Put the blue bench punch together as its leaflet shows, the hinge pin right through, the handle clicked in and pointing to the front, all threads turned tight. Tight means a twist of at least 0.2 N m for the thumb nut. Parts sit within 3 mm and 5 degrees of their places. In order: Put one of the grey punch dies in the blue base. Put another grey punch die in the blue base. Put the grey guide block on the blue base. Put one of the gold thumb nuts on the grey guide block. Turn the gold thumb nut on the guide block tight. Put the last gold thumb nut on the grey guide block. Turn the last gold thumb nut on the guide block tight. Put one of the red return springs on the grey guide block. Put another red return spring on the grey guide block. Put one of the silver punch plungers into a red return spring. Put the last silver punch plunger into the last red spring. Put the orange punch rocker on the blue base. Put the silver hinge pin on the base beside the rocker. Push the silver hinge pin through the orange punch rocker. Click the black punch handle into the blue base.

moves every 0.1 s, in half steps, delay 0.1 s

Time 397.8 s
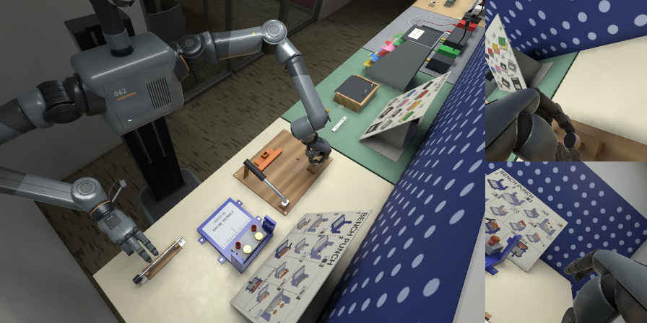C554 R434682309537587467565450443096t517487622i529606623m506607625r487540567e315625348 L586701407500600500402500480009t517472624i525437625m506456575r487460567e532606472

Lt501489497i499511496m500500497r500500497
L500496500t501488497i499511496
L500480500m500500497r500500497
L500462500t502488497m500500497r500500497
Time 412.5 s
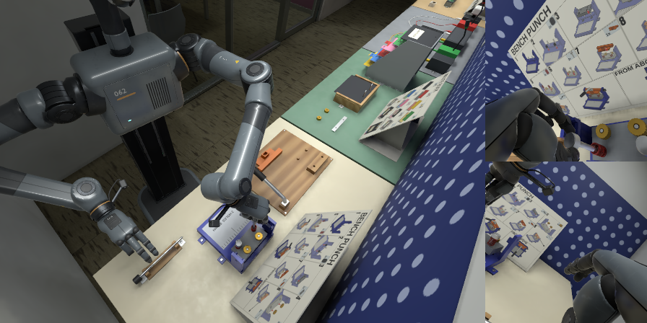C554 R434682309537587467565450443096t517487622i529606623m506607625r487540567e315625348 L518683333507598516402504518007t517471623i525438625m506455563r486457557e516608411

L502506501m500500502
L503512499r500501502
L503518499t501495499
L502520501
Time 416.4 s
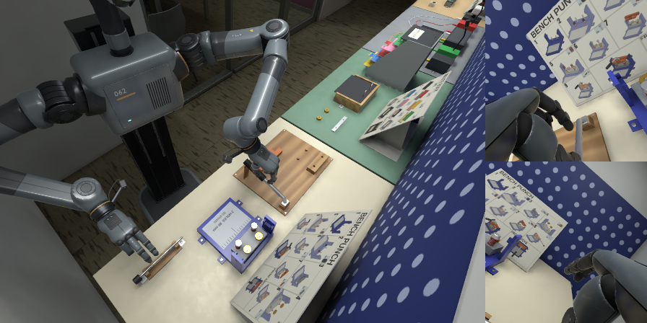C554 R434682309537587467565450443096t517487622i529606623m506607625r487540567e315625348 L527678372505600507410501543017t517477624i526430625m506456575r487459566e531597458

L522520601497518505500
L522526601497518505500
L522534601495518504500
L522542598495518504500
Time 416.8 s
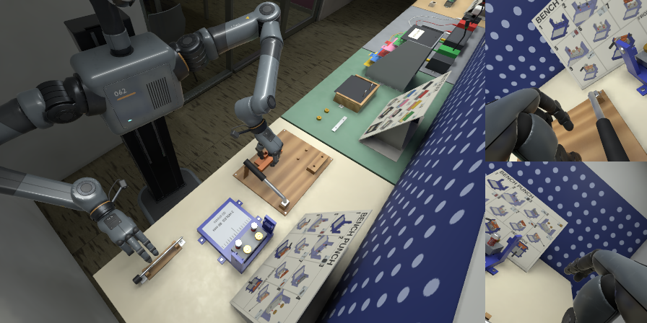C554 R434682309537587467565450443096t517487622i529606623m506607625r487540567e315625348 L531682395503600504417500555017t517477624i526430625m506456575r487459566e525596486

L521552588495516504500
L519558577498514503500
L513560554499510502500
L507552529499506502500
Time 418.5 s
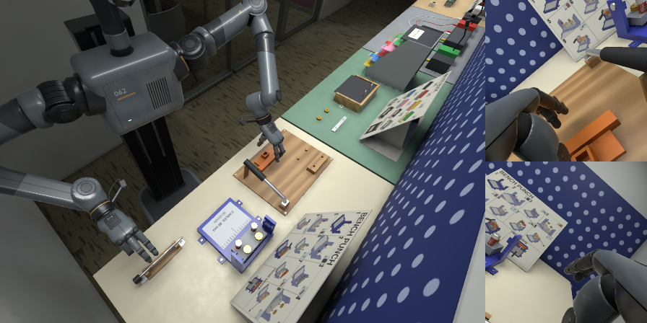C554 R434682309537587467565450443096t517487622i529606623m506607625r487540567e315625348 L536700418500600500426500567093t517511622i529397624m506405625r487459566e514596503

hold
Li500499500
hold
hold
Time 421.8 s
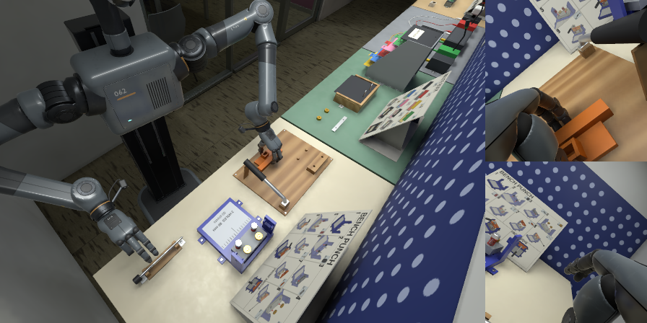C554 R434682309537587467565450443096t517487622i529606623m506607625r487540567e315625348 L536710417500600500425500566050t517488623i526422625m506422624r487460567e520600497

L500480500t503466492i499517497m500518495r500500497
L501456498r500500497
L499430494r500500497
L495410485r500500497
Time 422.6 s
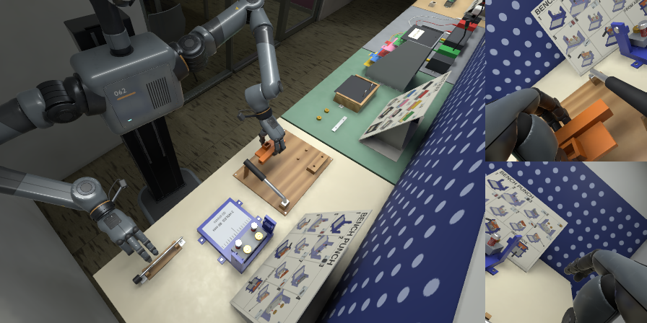C554 R434681309537587467565450443096t517487622i529606623m506607625r487540567e315625348 L535685410500600500425500566047t516486624i526423625m506422624r487459559e512594505

L481448413r500499498
L478458406e550498420
L475468403
L478474399
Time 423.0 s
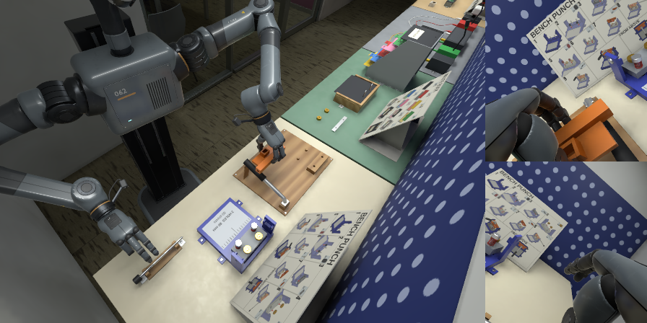C554 R434682309537587467565450443096t517487622i529606623m506607625r487540567e315625348 L531676393500600500425500566047t516486624i526423625m506422624r487458557e521595493

L475484400
L475490400
L475496400
L475500400
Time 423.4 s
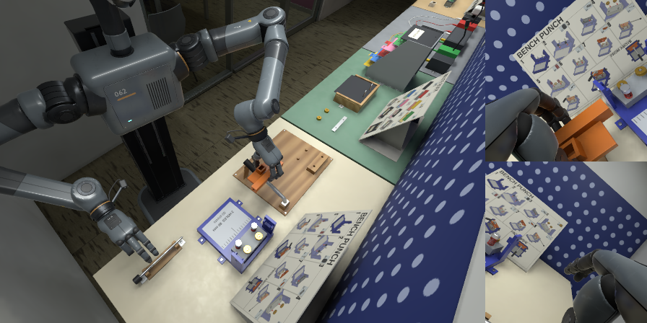C554 R434682309537587467565450442096t517487622i529606623m506607625r487540567e315625348 L525672369500600501425499566047t516486624i526423625m506422624r486458556e530595470

L473502399
L475506400
L475510400
L477514401
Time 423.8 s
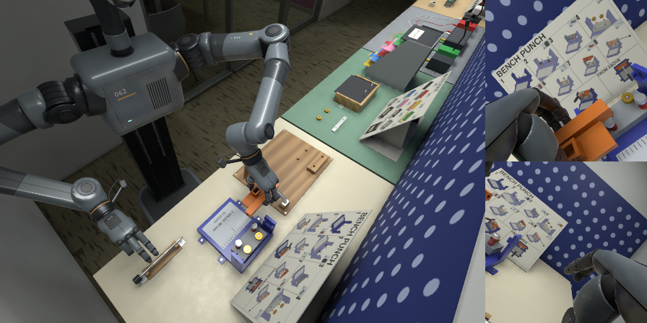C554 R434682309537587467565450442096t517487622i529606623m506607625r487540567e315625348 L520674347500600501425499566047t516486624i526423625m506422624r486458556e531598447

L477518404
L478522409
L482524429
L488522449
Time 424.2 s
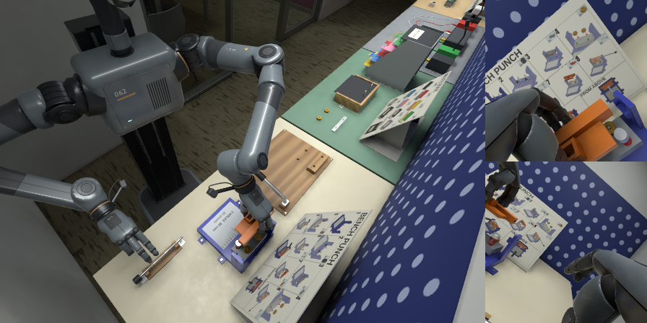C554 R434682309537587467565450442096t517487622i529606623m506607625r487540567e315625348 L516678328500600501425499566047t516486624i526423625m506422624r486458556e525603426

L495510475
L500500493
hold
hold
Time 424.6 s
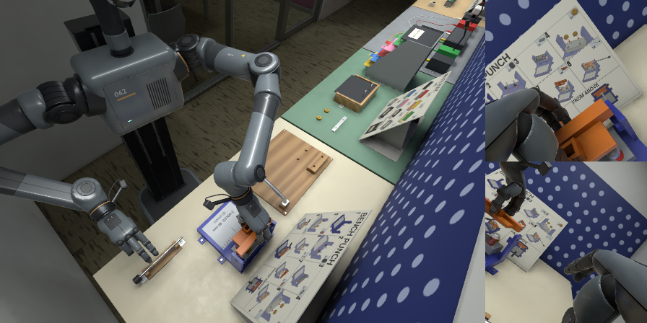C554 R434682309537587467565450443096t517487622i529606623m506607625r487540567e315625348 L514681321500600500425500566047t516486624i526423625m506422624r486458556e522606419

L501498503
hold
L502500501
L501504498500498500500
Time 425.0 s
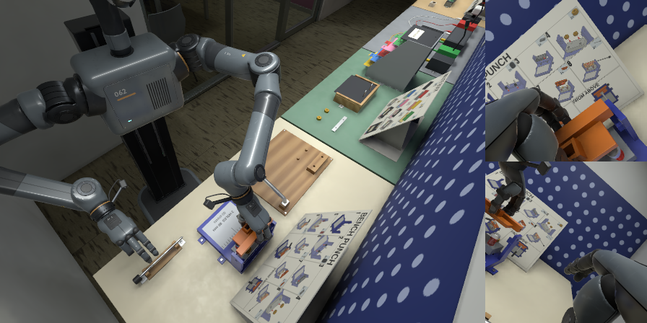C554 R434682309537587467565450443096t517487622i529606623m506607625r487540567e315625348 L514681321500600500425500566047t516486624i526423625m506422624r486458556e522606420

L501510498t504466491r500499500
L500514500
L499516502
L499514502
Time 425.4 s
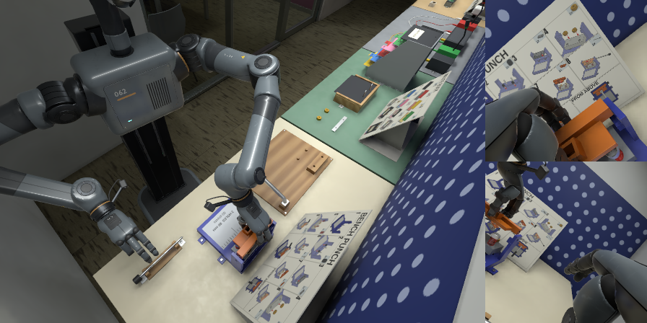C554 R434682309537587467565450442096t517487622i529606623m506607625r487540567e315625348 L514684321500600500425500566047t517486624i526422625m506422624r486457556e522607419

L499514502
L500514500
L500514500
L500514500
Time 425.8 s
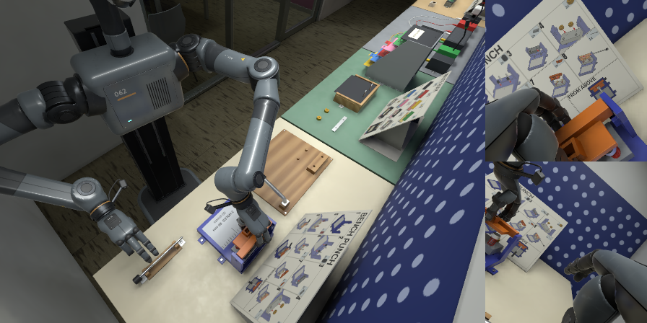C554 R434682309537587467565450443096t517487622i529606623m506607625r487540567e315625348 L514688321500600500425500566047t517486624i526422625m506422624r486457556e522609418

L499512502
hold
hold
hold
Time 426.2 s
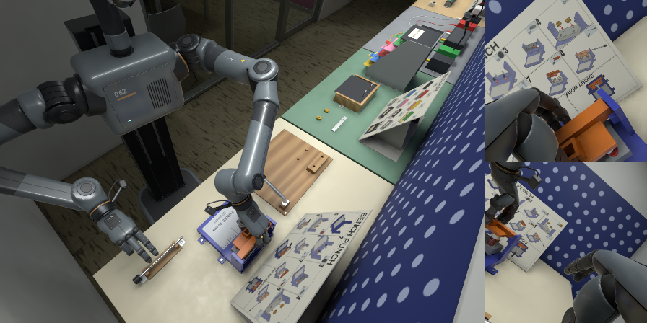C554 R434682309537587467565450443096t517487622i529606623m506607625r487540567e315625348 L514690321500600500425500566047t517486624i526422625m506422624r486457556e521610418

L500500500t502482497i499509499m500509498
Lt500501500i500501500m500501500
Li500499500m500499500
Lt500501500i500498500m500498500
Lt500501500i500498500m500498500
Lt500501500i500497500m500497500
Lt500507500i501492500m500492500r500502504
Lr500503506
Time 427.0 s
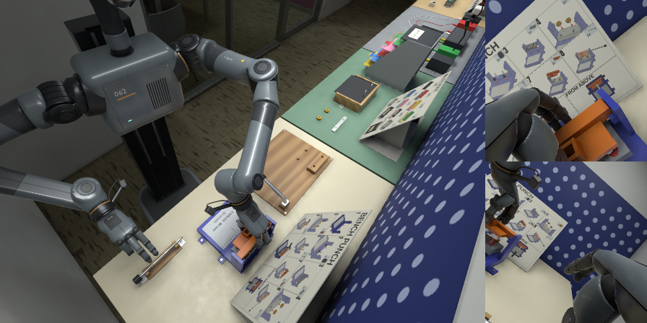C554 R434682309537587467565450443096t517487622i529606623m506607625r487540567e315625348 L514690321500600500425500566055t516490624i527419625m506419625r486457556e521610418

Lt500504500r500503507
Lr500501506
L502484501r500500504
L501458503t500499500
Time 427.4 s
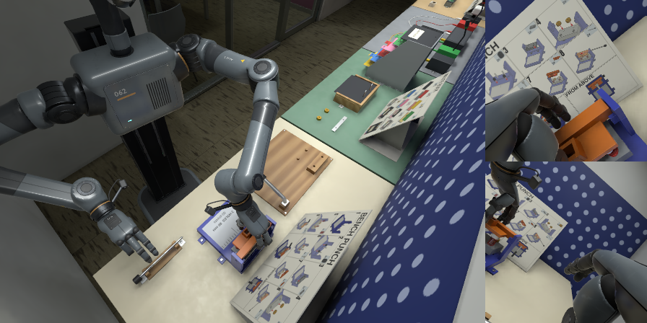C554 R434682309537587467565450443096t517487622i529606623m506607625r487540567e315625348 L514690321500600500425500566066t516495624i527412625m506412625r487460565e521610418

L506448509501490503500r500500501
L516460523504478508500r500500501
L522476531506470513500
L526484534506468513500e508486517
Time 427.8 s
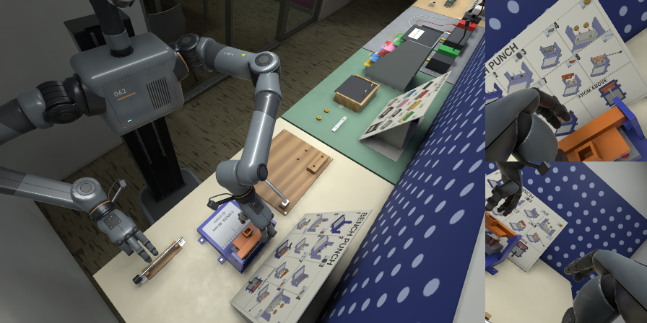C554 R434682309537587467565450443096t517487622i529606623m506607625r487540567e315625348 L516681325496600502418496557066t517494624i527412625m506412625r487460566e523606420

L526490536506466513500
L525492535506466513500
L525494535507466512500
L525494535507466512500
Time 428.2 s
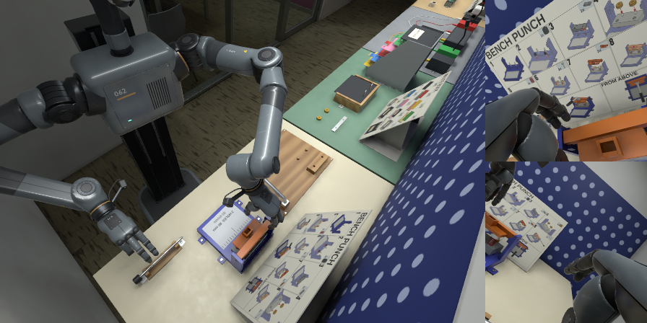C554 R434682309537587467565450443096t517487622i529606623m506607625r487540567e315625348 L521678332485599503407485535066t517494624i527412625m506412625r487460567e524605424

L525498535506468513500
L526498536506468513500
L526500536506466513500
L525500535506466513500
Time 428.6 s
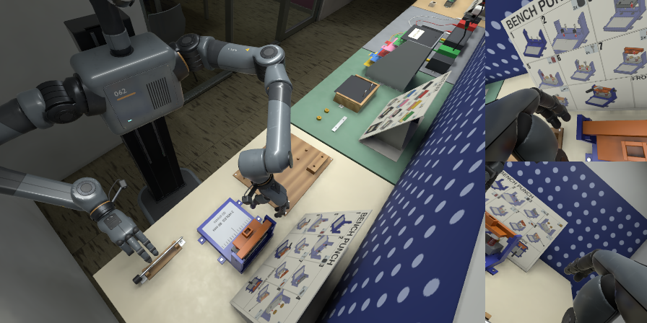C554 R434682309537587467565450443096t517487622i529606623m506607625r487540567e315625348 L526678339477597502404477513066t517494624i527412625m506412625r487460567e526605428

L525500535507468512500
L526500536507468512500
L525502535506466513500
L525504535506466513500
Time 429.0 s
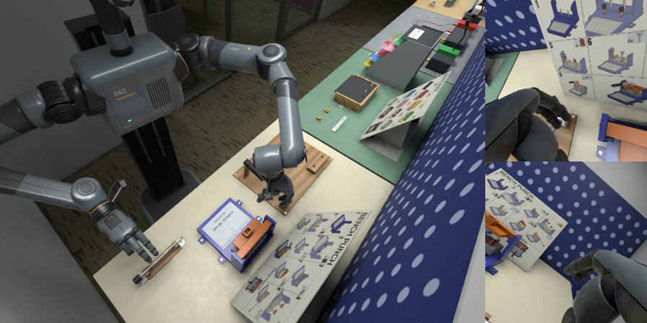C554 R434682309537587467565450443096t517487622i529606623m506607625r487540567e315625348 L531678348466594499407466485066t517494624i527412625m506412625r487460567e528606432

L526504536506466513500
L525506538507468514500
L525508538506468513500
L524508537506466513500
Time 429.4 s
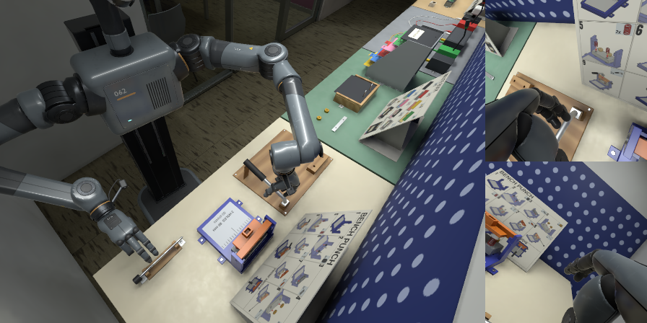C554 R434682309537587467565450443096t517487622i529606623m506607625r487540567e315625348 L537679355458590493418459461066t517494624i527412625m506412625r487460567e530607436

L524510537506466513500
L525512535506468513500
L524516537507468512500
L524520537507468512500
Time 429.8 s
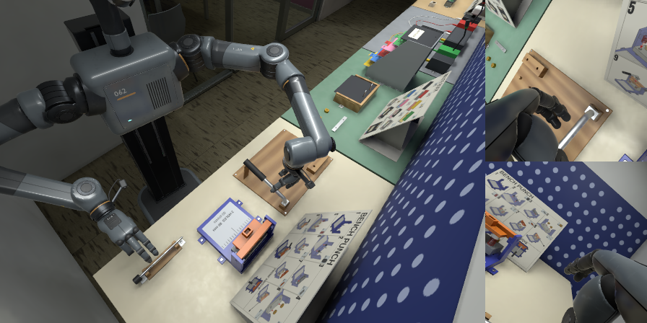C554 R434682309537587467565450443096t517487622i529606623m506607625r487540567e315625348 L541681362453587486432454443066t517494624i527412625m506412625r487460567e531610440

L520528532505472511500
L518534524503478509500
L512528515501486506500
L503514507501494503500
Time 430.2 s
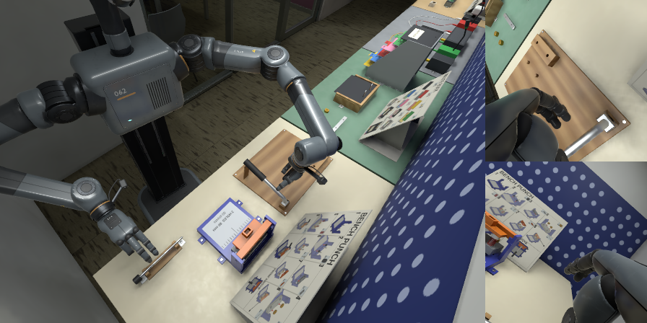C554 R434682309537587467565450443096t517487622i529606623m506607625r487540567e315625348 L546687369449583478451452428066t517494624i527412625m506412625r487460567e532614443

hold
hold
hold
R500518500t500505502i499495501m500494500
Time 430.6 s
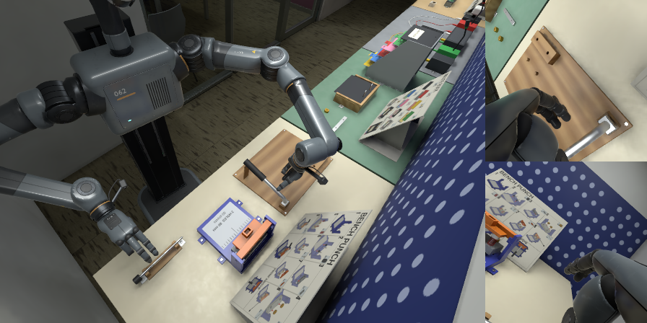C554 R434682309537587467565450443096t517487622i529606623m506607625r487540567e315625348 L545688369449583478452451427066t517494624i527412625m506412625r487460567e532615444

R501536498t500511502i499489501m500489500
R501550498t500511502i499489501m500488500e502550508
R499556497t500511500i499488500m500488500e505552511
R498552499t500510500i499488500m500488500e504546512
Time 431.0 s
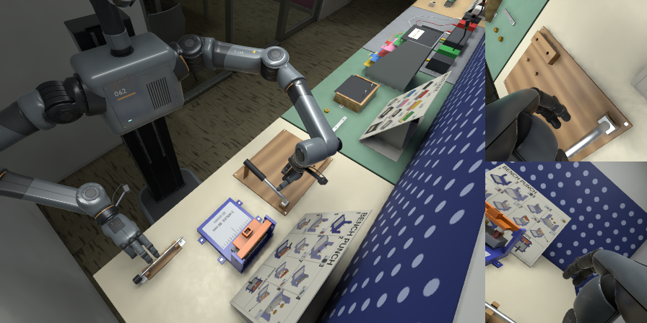C554 R434690309537587467565450443081t517498624i528595625m506596625r487540567e315632349 L545688369449583478452451427066t517494624i527412625m506412625r487460567e532615444

R500538500t500509500i499489500m500488500e505536511
R500520500t500511500i499489500m500488500e503520507
R500506500t500511500i499489500m500488500e501506503
Rt500510500i499488500m500488500
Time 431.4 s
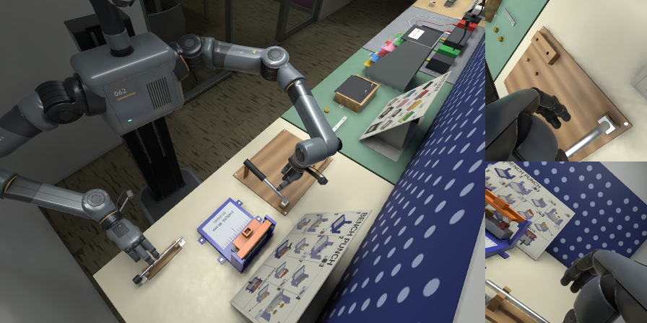C554 R434697309537587467565450443058t517508624i527582625m506582625r487540567e316640351 L545688369449583478452451427066t517494624i527412625m506412625r487460567e532615444

Rt500509500i499489500m500488500
Rt500509500i499494500m500495500
Rt500506500i500499500
Rt500507499i500494499m500495499r500500499
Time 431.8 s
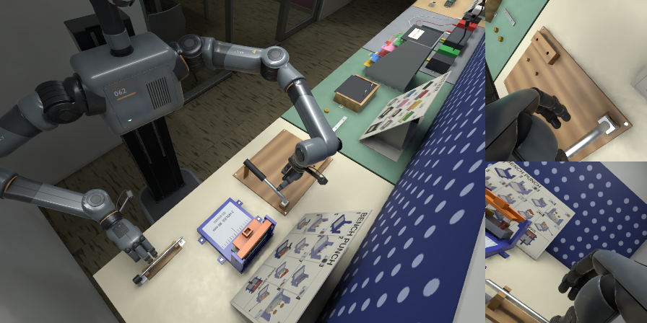C554 R434697309537587467565450443031t517521624i525568625m506569625r487540567e316640351 L545688369449583478452451427066t517494624i527412625m506412625r487460567e532615444

Rt500502500i500499500m500498500r500501500
R501502498498500499500t500504499i500497499m500498499
R506518494t501514497i500495499m500495498r500500498
R514534490t500501500i500501500m500501500r500499500
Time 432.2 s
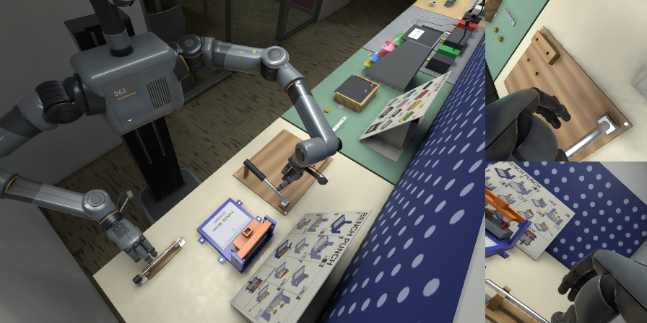C554 R434697309537586466565450443023t517526623i525566624m506566624r487541567e316641352 L545688369449583478452451427066t517494624i527412625m506412625r487460567e532615444

R515542491
R512540493r500500501
R505536496e511528505
R501530498
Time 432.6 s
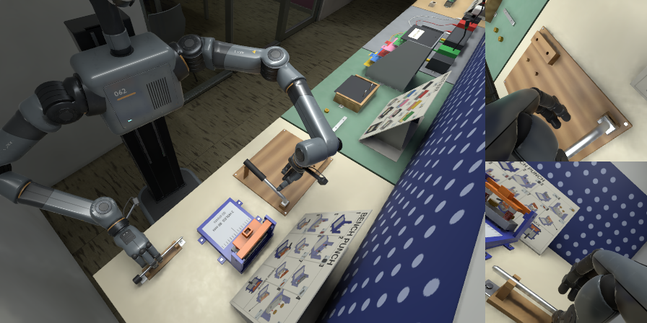C554 R437705307537586466565450443023t517527623i525567624m506567624r487540566e319650353 L546688369449583478452451427066t517494624i527412625m506412625r487460567e532615444

R500518500
R497508501499500502500
R500500500
hold
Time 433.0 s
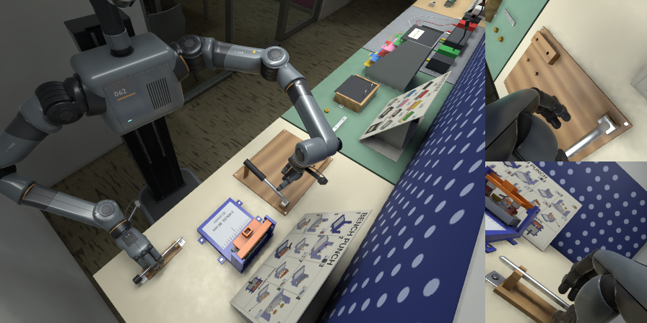C554 R437710307537586466565450443024t517526624i525567624m506567624r487540567e320653354 L545688369449583478452451427066t517494624i527412625m506412625r487460567e532615444

hold
Rt500503500i500498500m500498500
Rt500505500i500496500m500496500
Rt500505500i500496500m500496500
Rt500505500i500496500m500496500
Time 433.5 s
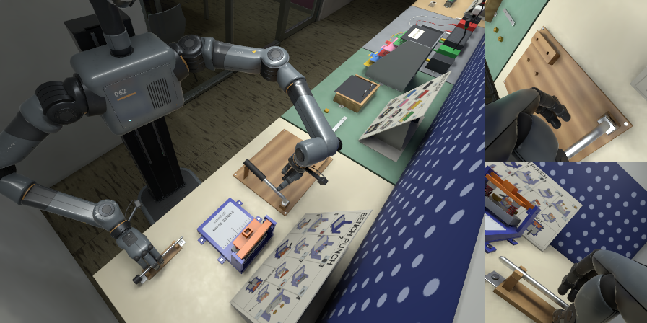C554 R437709307537586466565450443019t517530624i525564625m506565624r487540567e320653354 L545688369449583478452451427066t517494624i527412625m506412625r487460567e532615444

Rt500504500i500496500m500496500
Rt500504500i500495500m500496500
Rt500504500i500495500m500496500
Rt500504500i500495500m500496500
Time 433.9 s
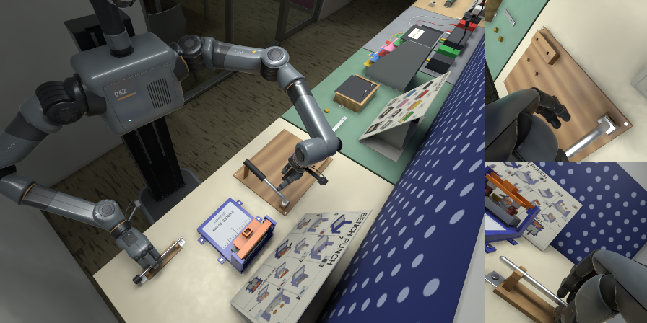C554 R437709307537586466565450443009t517534624i525559625m506560624r487540567e320653354 L545688369449583478452451427066t517494624i527412625m506412625r487460567e532615444

Rt500505500i500495500m500496500
Rt499500500i500500499m500495500
Rt500506498i500497499m500498499
Rt502515494i499493497m500495497r500500498
